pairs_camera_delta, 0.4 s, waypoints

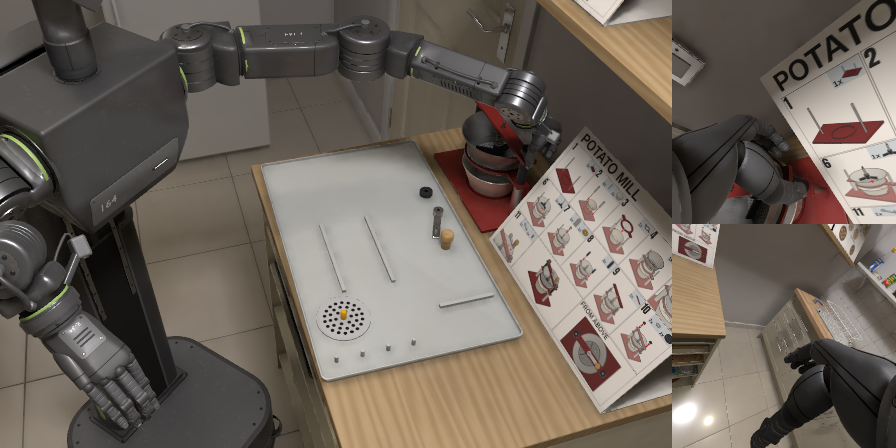R -256 191 792, -1 71 70, 84 39 -38, 81, tips 13 -10 103, 18 89 104, 3 90 105, -11 90 102, -24 88 86. L 395 -129 1304, -1 71 70, -77 45 -46, 42, tips 13 -12 105, 18 -67 106, 3 -67 105, -11 -68 103, -23 -69 92. Base. Camera 1012, 0 -71 -70

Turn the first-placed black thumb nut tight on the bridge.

R: position x=-1 y=+0 z=+0 rotation rx=+0.0 ry=+0.1 rz=-0.1 | L: position x=-13 y=-30 z=+29 rotation rx=+0.1 ry=-1.1 rz=-1.6 grip=+1 thumb thumb_x=+0 thumb_y=+0 thumb_z=+0 index index_x=+0 index_y=+0 index_z=+0 middle middle_x=+0 middle_y=+0 middle_z=+0 ring ring_x=+0 ring_y=+1 ring_z=+0 little little_x=+0 little_y=+0 little_z=+0 | base forward=+0 left=+0 turn_left=+0.0
